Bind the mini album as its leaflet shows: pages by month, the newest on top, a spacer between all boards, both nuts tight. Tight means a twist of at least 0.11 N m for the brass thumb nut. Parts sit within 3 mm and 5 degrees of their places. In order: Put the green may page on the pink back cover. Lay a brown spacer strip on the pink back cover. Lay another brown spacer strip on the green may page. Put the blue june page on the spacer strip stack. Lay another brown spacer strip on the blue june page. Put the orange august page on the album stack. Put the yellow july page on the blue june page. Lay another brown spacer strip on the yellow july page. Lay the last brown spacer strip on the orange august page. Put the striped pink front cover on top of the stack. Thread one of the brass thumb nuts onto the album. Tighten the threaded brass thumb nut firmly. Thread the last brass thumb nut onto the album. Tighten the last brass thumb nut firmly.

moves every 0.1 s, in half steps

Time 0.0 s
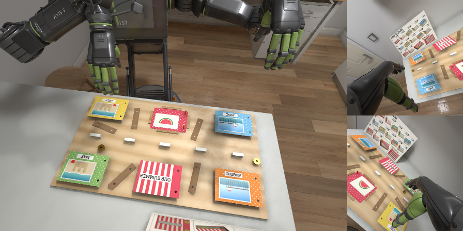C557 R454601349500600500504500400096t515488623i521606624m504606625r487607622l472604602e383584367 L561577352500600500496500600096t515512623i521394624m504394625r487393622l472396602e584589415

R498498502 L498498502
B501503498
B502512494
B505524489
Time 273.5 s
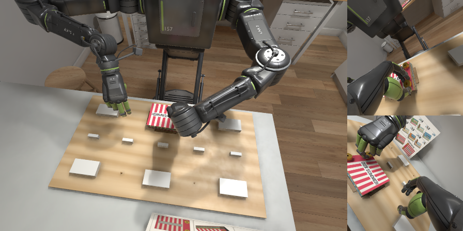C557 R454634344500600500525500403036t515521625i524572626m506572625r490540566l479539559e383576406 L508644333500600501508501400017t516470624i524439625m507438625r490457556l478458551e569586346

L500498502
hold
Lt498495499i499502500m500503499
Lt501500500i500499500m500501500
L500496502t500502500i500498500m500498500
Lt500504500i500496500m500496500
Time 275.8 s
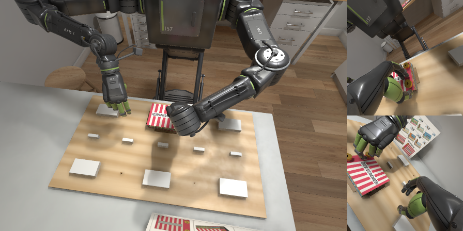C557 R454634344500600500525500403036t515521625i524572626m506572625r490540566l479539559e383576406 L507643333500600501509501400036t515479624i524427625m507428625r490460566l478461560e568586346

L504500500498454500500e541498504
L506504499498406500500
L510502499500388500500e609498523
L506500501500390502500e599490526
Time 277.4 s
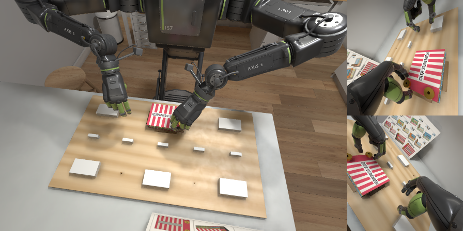C557 R455634344500600500525500403036t515521625i524572626m506572625r490540566l479539559e383576406 L508644333501600501576499565036t515479624i524427625m507428625r490460566l478461560e599568356

L500500502500408498500
L500498500500396498500e424514468
L500498500500390498500
L500500502500388498500e398516470
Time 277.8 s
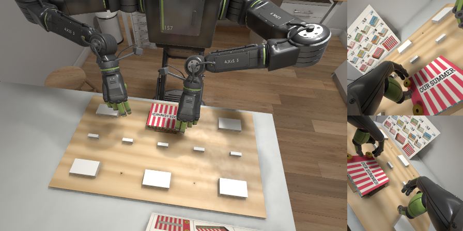C557 R455634344500600500525500403036t515521625i524572626m506572625r490540566l479539559e383575406 L508644333500600500510500600036t515479624i524427625m507428625r490460566l478461560e585572350

L500500504502404498500
L500498504502448498500
hold
L504500502500498498500
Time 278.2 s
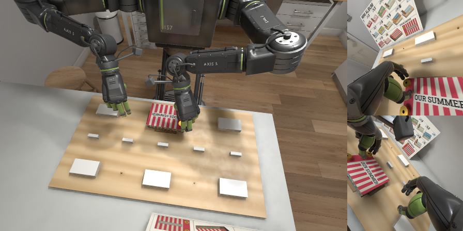C557 R454635344500600500524500403036t515521625i524572626m506572625r490540566l479539559e383575406 L508644333500600501466499594036t515479624i524427625m507428625r490460566l478461560e573574347

hold
hold
hold
Lt500496500i500504500m500504500
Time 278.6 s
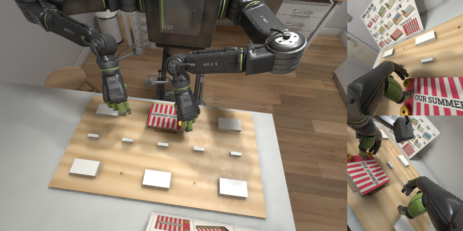C557 R454634344500600500525500403036t515521625i524572626m506572625r490540566l479539559e383575406 L508644333500600500466500594036t515479624i524427625m507428625r490460566l478461560e573574347

L502498504500508502500t500488500i500512500m500512500
L502498502500548502500t500488500i500512500m500512500e539486508
L502498500498590502500t500495499i499503499m499502499
L502496504498610502500t501488496i498505498m499504497r500499498l501500498e597484528
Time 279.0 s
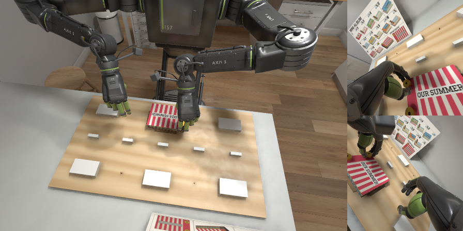C557 R454634344500600500525500403036t515521625i524572626m506572625r490540566l479539559e383575406 L508644333500600500500500600019t515470625i524437626m506436626r490460566l478461560e582572349

L502496504498610502500t502478491i498509496m499509495r500500497
L502496502498602502500t503472488i498515495m500514494r500500497l501500497e576484532
L500494500500592502500t502473488i498516494m500514494r500500497
L498494500500576502500t502472488i497518494m500516493r500500497l501500497
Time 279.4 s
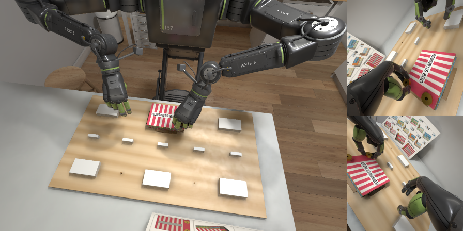C557 R455634344500600500525500403036t515521625i524572626m506572625r490540566l479539559e383575406 L508644333501600501571499571015t516466623i524437625m506437624r490460562l479461557e598568355

L498494500498560504500t502471487i497517494r500500497e507464511
L498494500498554504500r500500497l500499498
L498494498498550502500r500499497l500500498e492484501
L500496498498546500500t502474489i497513495m499513495l500500498e506524497
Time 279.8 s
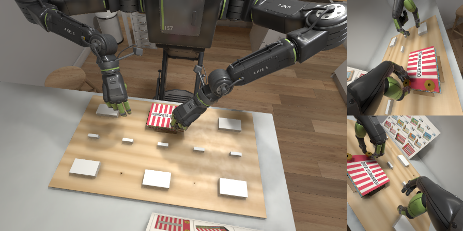C557 R455634344500600500525500403036t515521625i524572626m506572625r490540566l479539559e383576406 L508644333501600500594499535015t515467624i524438625m506438624r490460559l479460554e598562357

L500498500498546500500t503472488i497514495m499514494r500499498l500499498e518558496
L502498500498548500500t502473488m499513494e518576496
L502500500500560500500t502473489m500512495r500499499e503586492
L502500500500574500500t501474489i498513495l500499499
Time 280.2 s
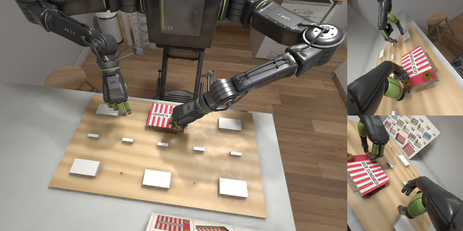C557 R455634344500600500525500403036t515521625i524572626m506572625r490540566l479539559e383575406 L508644333501600500600499496014t516467624i524437625m505438625r490459557l479459552e600577356

L502500500500584500500t501475490m500511495r499499499
L502500500500592500500r499499499l500499499
L500500502498602500500t501476490
L500500502498608500500e404514470
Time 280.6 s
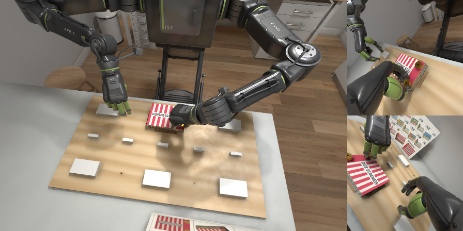C557 R455634344500600500525500403036t515521625i524572626m506572625r490540566l479539559e383575406 L508644333499600500574500433014t516467624i524437625m505438625r490458556l478458551e589586351

L502500502500612498500
L502498504500612498500t500475490r500499500e393488481
L502498504500576498500
L502498504500530498500
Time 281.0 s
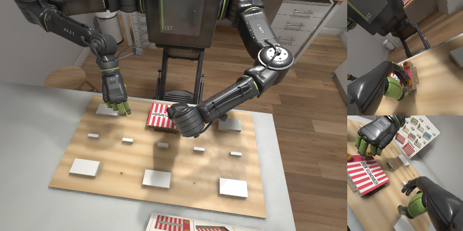C557 R454634344500600500525500403036t515521625i524572626m506572625r490540566l479539559e383575406 L508644333499600501510501401014t516467624i524438625m505438624r490457556l478458551e569585346

hold
hold
L502498502t500480492i498510497m501509497
Lt500483494i498509498m501507498
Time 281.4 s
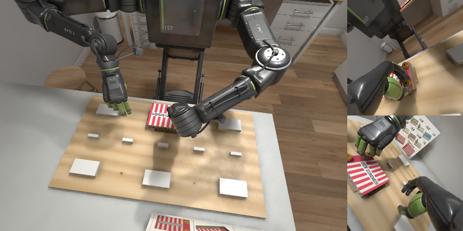C557 R455634344500600500525500403036t515521625i524572626m506572625r490540566l479539559e383575406 L508644333499600501507501400014t515467624i524438625m505438625r490457556l478458551e568585346

L502498502498498498500t500489497i499505499m500504499
L502498502498494498500t500498499i500501499m499501499
L502498502500482500500t500501500i500499500m499499500
L502498502500464500500t500503500i500496500m500497500
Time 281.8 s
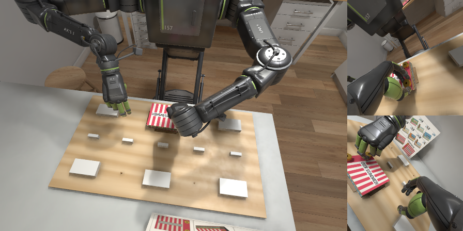C557 R454634344500600500525500403036t515521625i524572626m506572625r490540566l479539559e383575406 L508644333500600500514500401018t515470624i525437625m505437625r490457556l478458551e570585347

L502498500500444500500t500508500i500492500m500492500r500501501l500501501e547496505
L502498500500420500500t500510500i500490500m501490500r500500503
L504496502500404500500t500507500i499494500m501494500r500501504l501502505
L504496502500400500500i499498500r500501503l501501504e589488525
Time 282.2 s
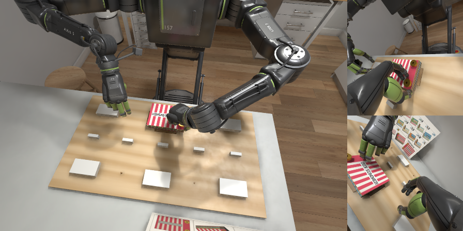C557 R454634344500600500525500403036t515521625i524572626m506572625r490540566l479539559e383575406 L508644333501600500565499424036t515478624i525427625m506428625r490457559l478460553e585585349

L504496502500404502500r500502506l501502504
L502496502500410502500l501501503e565472527
L500496502500418502500r500501505
L500498504500428502500r500500502l500500502
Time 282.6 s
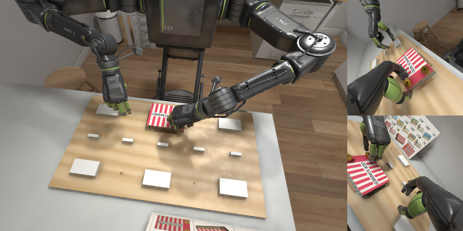C557 R455634344500600500525500403036t515521625i524572626m506572625r490540566l479539559e383575406 L508644333501600500599499484037t515479624i524427625m506428625r490460565l479461558e599578355

L500498504500436500500e509436511
L500496502500440500500r500500501l500500501
L498496504500446500500l500500501e494456505
L499498506502448500500e502492502
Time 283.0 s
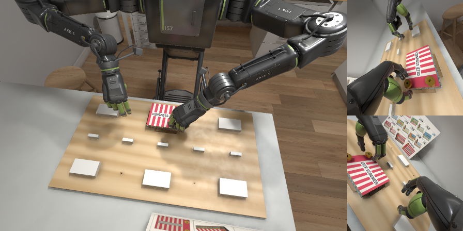C557 R454634344500600500525500403036t515521625i524572626m506572625r490540566l479539559e383576406 L508644333501600500596499529037t515479624i524427625m506428625r490460566l478461559e600566357

L500500504502444500500
L502500502500440500500
L502498502500434500500
L500498502500422500500
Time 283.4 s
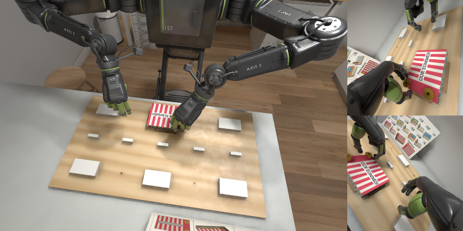C557 R455634344500600500525500403036t515521625i524572626m506572625r490540566l479539559e383576406 L508644333500600500573499568037t515479624i524427625m506428625r490460566l478461559e599570356

L500498502500410498500e447516473
L500498502500402498500
L498498502500396498500e412512467
L500500502502394498500
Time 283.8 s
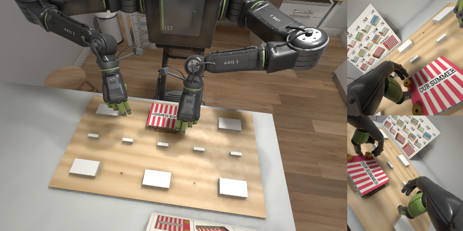C557 R455634344500600500525500403036t515521625i524572626m506572625r490540566l479539559e383576406 L508644333499600500508500600037t515479624i524427625m506428625r490460566l478461559e585574350

L500500502502408498500e416518481
L500500504500448498500
L502498504500482498500
L504498502
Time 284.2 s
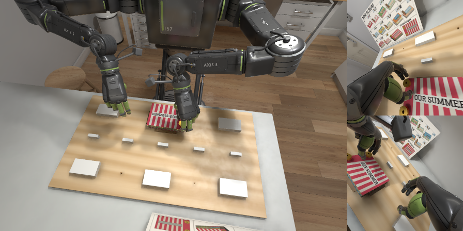C557 R454634344500600500525500403036t515521625i524572626m506572625r490540566l479539559e383576406 L508644333500600500465500594037t515479624i524427625m506428625r490460566l478461559e574577347

hold
hold
Lt500498500i500501500m500502500
L500500500502508500500t500489500i500511500m500511500
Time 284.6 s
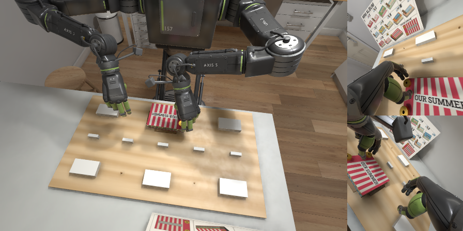C557 R454634344500600500525500403036t515521625i524572626m506572625r490540566l479539559e383576406 L508644333500600500466500594035t515478624i524428625m506429625r490460566l478461559e573577347

L500500500502550500500m500511500e539486508
L502498502500592500500t500490500i500511500m500507500
L504496504498608502500t500497500i500504500m500499500e595482526
L502496504498610504500t500496498i499502499m500504498r500500499
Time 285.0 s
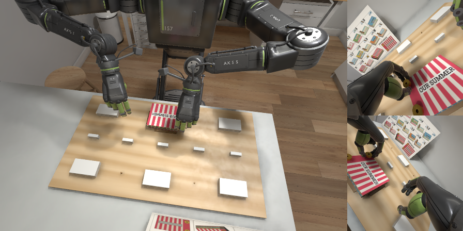C557 R455634344500600500525500403036t515521625i524572626m506572625r490540566l479539559e383576406 L508644333501600501532499595019t515470625i524438626m506435626r490460566l478461559e587573350

L502498502498602502500t501483494i498508497m500511496r500500497l501499498
L502498500500592502500t503471488i497513495m499517493e553480527
L500496500500578502500t503469486i498515494m499517492r500500497l501499497
L500494500498564504500t502468486i498515494m499517492r500500497e507462511
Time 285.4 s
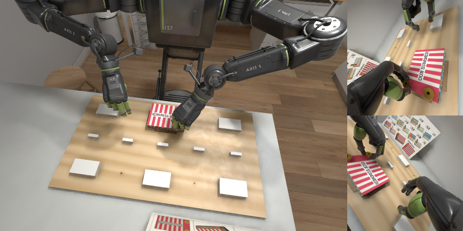C557 R455634344500600500525500403036t515521625i524572626m506572625r490540566l479539559e383576406 L508645333502600500583498556014t517468623i524439625m505438625r490460563l479460557e599569356

L500494500498556504500t501469486r500500497l501500498
L500494498498552502500t500469486r500500497l500500498
L500496498498550500500t500471488i497514495m501516493r500500497l500500498e506524497
L502498498498550500500t498479492i498510497m502512495l500500498e516562496
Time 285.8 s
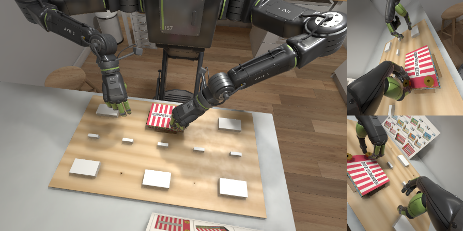C557 R455634344500600500525500403036t515521625i524572626m506572625r490540566l479539559e383575406 L508644333501600499598499519014t517468624i523439625m505438625r490460560l479460554e599567356

L502498498500556500500t498477491m501512495r500499497l500499498e512584495
L502498498500568500500t498476490i498511496l500499498e497590490
L504500498500580500500t497476491
L502500500500590500500t497478492r500499499l500499499
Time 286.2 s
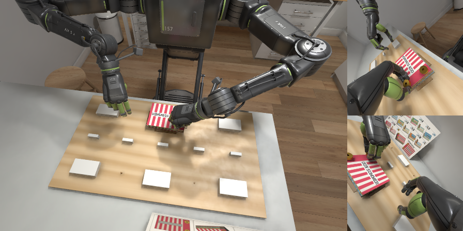C557 R455634344500600500525500403036t515521625i524572626m506572625r490540566l479539559e383576406 L508644333500600500594500465015t517468624i523439625m506438625r490459557l478459552e598583354

L502500500498598500500
L502500500498604500500e415512471
L500500500500610498500t497477491i499510496r499499499
L500500500500612498500e391492477
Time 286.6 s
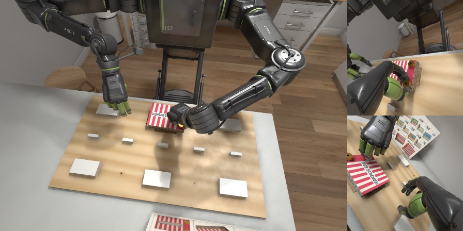C557 R455634344500600500525500403036t515521625i524572626m506572625r490540566l479539559e383576406 L508644333499600500540500408015t516469624i523440624m506438625r490458556l478458551e580587348

L500500502498596500500t497476491i499510497
L500498502498552498500t497474490m500513494
hold
hold
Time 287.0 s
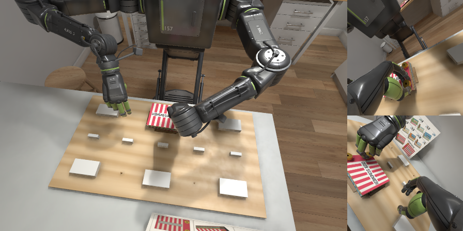C557 R455634344500600500525500403036t515521625i524572626m506572625r490540566l479539559e383576406 L508644333499600500507500400015t516469624i524440625m506438625r489458556l478458551e569586347

L500500504500498498500t497475491
L502500504500494498500
L503500506498490498500t498476491i498508497m499512495
L503500508498490498500
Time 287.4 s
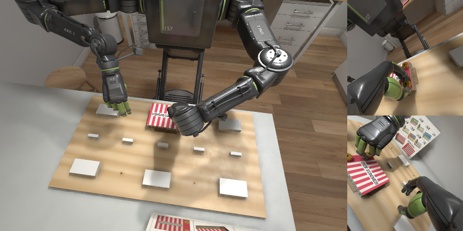C557 R455634344500600500525500403036t515521625i524572626m506572625r490540566l479539559e383576406 L508644333499600500512500401015t514469624i524441625m506438625r489458556l478458551e570586347

L503500506t499477491
L503500506
hold
L502500504
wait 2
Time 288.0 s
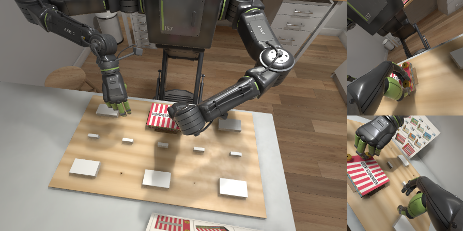C557 R455634344500600500525500403036t515521625i524572626m506572625r490540566l479539559e383576406 L508644334499600500514500401015t513470624i523441624m506438625r489458556l478458551e572586347

Rt505502500i500504500m500501500 Lt500476491i499507498
Rt528514498i501523499m501514503r500499505l500500501
Rt548535486i502544492m500539502r498509535l499500516 L500500504500500500500
Rt547554469i502560475m499558492r494551554l492521540
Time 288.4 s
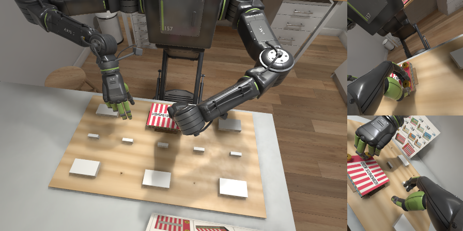C557 R454634344500600500525500403045t554542619i526606622m506599629r490541589l478538569e383576406 L508644334500600500514500401015t514470624i524441625m506438625r489458556l478458551e572587347

Rt521562457m498560479r493595531l483564536
Rt495551461i500522485m498537481r493589501l481579510
Ri500509491r499551482l487560486
Rt493509492i499501500m500502498l497521488
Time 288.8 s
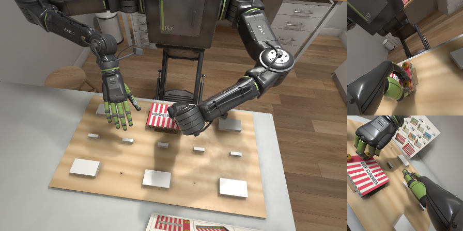C557 R455634344500600500525500403027t560601575i526640600m504647609r482637605l459618590e383576406 L508644334499600500514500401015t514470624i524441625m506438625r489458556l478458551e572587347

Rt497494506i494479516m499480512r501494504l500505495
Rt494479513i490446528m499433514r502456516l502481512 Lt501475491
Rt482465513i492421522m501405482r505414496l511441510
Rt470456502i497432507m503424455r507416459l517423481
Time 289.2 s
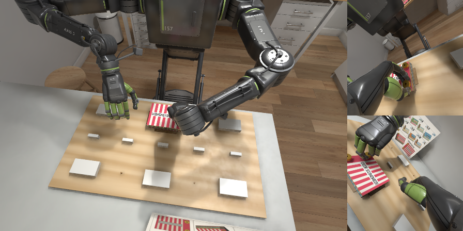C557 R455634344500600500525500403000t547576589i516577629m504561611r486569614l467577604e383576406 L508644334499600500514500401015t514470624i524441625m506438625r489458556l478458551e572587347

Rt472463494i501457497r506451447l514444460
Rt481476495i501486497m501493480l509479462
Rt492491496m500498493l503498486
Rt498497497i500498500m500499495l501500495
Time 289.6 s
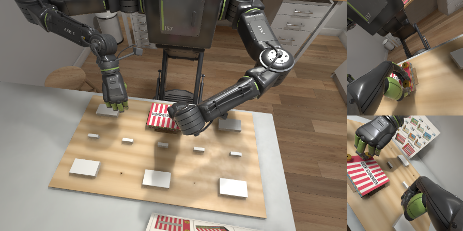C557 R455634344500600500525500403000t524546582i517551625m506543577r490541567l477538562e383576406 L508644334499600500514500401015t514470624i524441625m506438625r489458556l478458551e572587347

R509500507498490500500t497498497i500496499 Lt501476491
R524504518496472502500i500497499r500500499
R535508527496458504500
R537508528494454503500 Lt501477492i499506498
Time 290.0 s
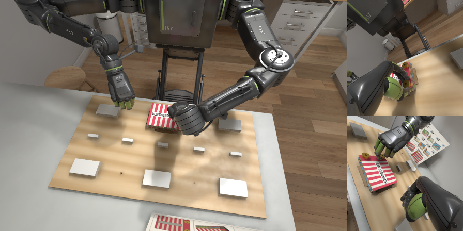C557 R460636348498600498546499411000t521544580i517546624m506543574r490541566l478539560e383576407 L508644334499600500514500401015t514470624i524441625m506438625r489458556l478458551e572587347

R537508528494456503500
R535508529494456503500e502498496
R535508527494454501500e502496496
R537506526494454501500e503500492
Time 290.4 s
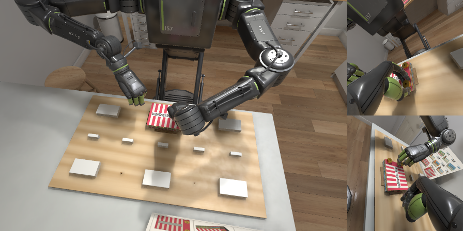C557 R467638353498600492574496433000t521544580i517546624m506543574r490541566l478539560e383577406 L508644334500600500514500401015t514470624i524441625m506438625r489458556l478458551e572587347

R537508526494456501500e505500487
R535510527494456499500e507498487 Lt502477492
R533514527494456499500e508502485 L502500502
R535516527494456499500e508504481
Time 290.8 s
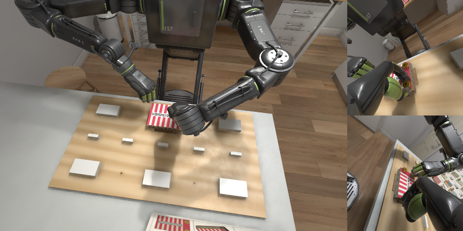C557 R475641358502599487592493462000t521544580i517546624m506543574r490541566l478539560e385577403 L508644334499600500514500401015t514470624i524441625m506438625r489458556l478458551e572587347

R531524525494458497500e514506478 Lt501477491m500511495
R526534519494462497500
R520536514496472498500 Lt501479492i499505498m500510496l500500499
R511532509498484500500 Lt502475490i499507497m500512495
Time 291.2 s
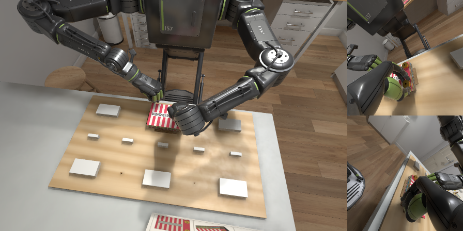C557 R480648362507599485599491486000t521544580i517546624m506543574r490541566l478539560e387579398 L508644334500600500514500401015t514469624i524441625m506438625r489458556l478458551e572587347

R505522506 Lt502474490i498508497m500513495
R502508504 Lt502472489m500514494
Li498509497
R500498502 Lr500499500
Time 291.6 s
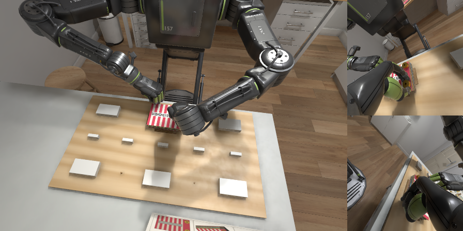C557 R481651362507599485599491487000t521544580i517546624m506543574r490541566l478539560e388581397 L508644334500600500514500401015t514469624i523441624m507438625r489457556l478458550e572587347

hold
hold
R502498498 Lt502473490i499508498
R501498494
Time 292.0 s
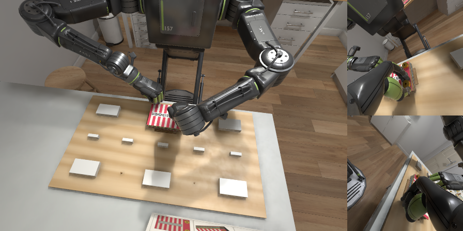C557 R480651362507599485599491487000t521544580i517546624m506543574r490541566l478539560e388581397 L508644334500600500514500401015t514469624i524441625m507438625r490457556l478458550e572587347

R503498492 Lt502474490i499507497
R503498490500500500500 Lt502475491m499513495
R501498490 Lt502477491i498506497m499512495
R501498494 Li498506498
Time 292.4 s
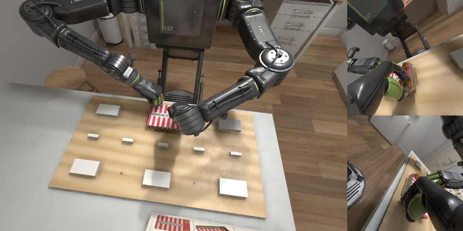C557 R480651359507599485599491487000t521544580i518546624m506543574r490541566l478539560e388580396 L508644334500600500514500401015t515469624i524441624m507438625r490457556l478458550e572587347

Lt502475491m499513495
Lt502474490i499508498
R500498500 Lt503473489i499509497m499514494
hold
hold
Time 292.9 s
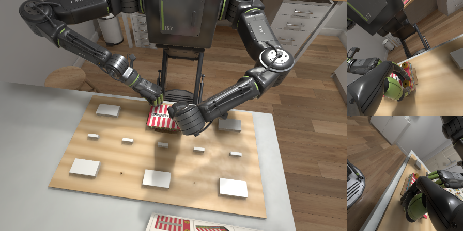C557 R480651359507599485599491487000t521544580i518546624m506543574r490541566l478539560e389580396 L508644334500600500514500401015t515469624i524441624m506438625r490457556l478458550e572587347

Ri499503501 Lt502475490i498507497
Ri499504501 L500500500
L500500498
Ri499505501
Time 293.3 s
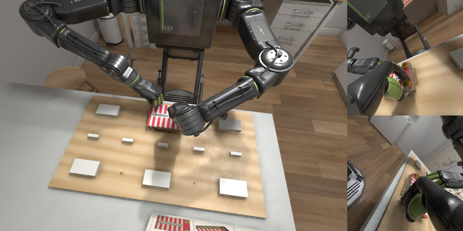C557 R480651359507599485599491487000t521544580i517546624m506543574r490541566l478539560e389580396 L508644334500600500514500401015t516469624i523440624m506438625r490457556l478458550e571587347

Lt501473489i499510497
Lt501472489m500515494
Ri499505502
Ri499506502 Lt501473489
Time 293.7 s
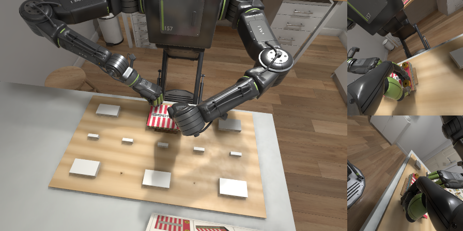C557 R480651359507599485599491487000t521544580i517548625m506543574r490541566l478539560e389580396 L508644333500600500514500401015t516468624i524440625m507437625r490457556l478458550e571587347

L502498500
Ri500502501 Lt500478492i498507498m498514494
L502496498t500484495i498504499m499511496
hold
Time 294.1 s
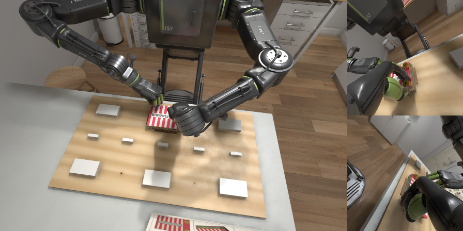C557 R480651359507599485599491487000t521544580i517551625m506543574r490541566l478539560e389580396 L508644333500600500514500401016t515468624i524439625m506436626r490457556l478458550e571587347

L502496496i499506498m500512495
Lt500482493i499508497m499513494
Lt500480493i499509497m499514494
Ri499500500 Lt500478492i498510497m499516493
Lt501476490i498511496m499517492
Ri500499500
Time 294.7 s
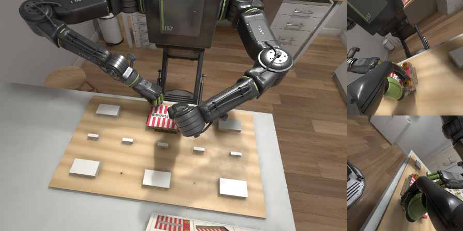C557 R480651359507599485599491487000t521544580i517551625m506543574r490541566l478539560e389580396 L508644333500600500514500401015t515467624i524439625m506436626r490457556l478458550e571587347

R503496506i500498499
R501488512i500497499
R493472513
R489458511500502500500i500499500 Lt500477491
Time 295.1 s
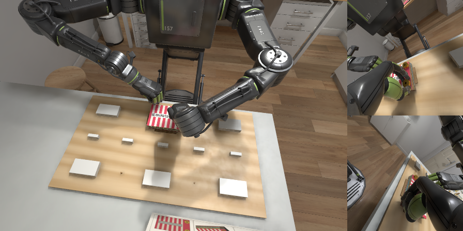C557 R480648361507599485599491487000t521544580i517548625m506543574r490541566l478539560e387579398 L508644333500600500514500401015t516467623i524439625m506436626r490457556l478458550e571587347

R486454503502510502500
R483454494504522502500e492474519
R470464483506536501500e489474525 Lt500478492i498510497
R457474474508548503500e485488530
